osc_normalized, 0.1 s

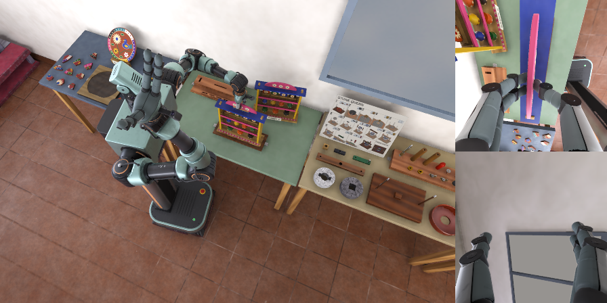R 320 -257 2090, 22 -31 93, 15 95 28, 126, tips 0 -75 146, 12 74 147, -12 74 147. L 381 424 1113, 3 11 -99, -16 -98 -11, 2, tips 0 9 145, 12 -10 146, -12 -10 146. Base. Camera 591 -562 2553, -13 42 -90, 97 25 -3

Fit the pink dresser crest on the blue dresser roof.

[0.000, 0.000, 0.000, 0.000, 0.000, 0.000, -1.00, 0.000, 0.000, 0.000, 0.000, 0.000, 0.000, 0.000, 0.000, 0.000, 0.002, 0.002, -0.019, 0.002, -0.005, 0.007, 1.00, 0.000, 0.000, 0.000, 0.000, 0.000, 0.000, 0.000, 0.000, 0.000, 0.000, 0.000, 0.000]
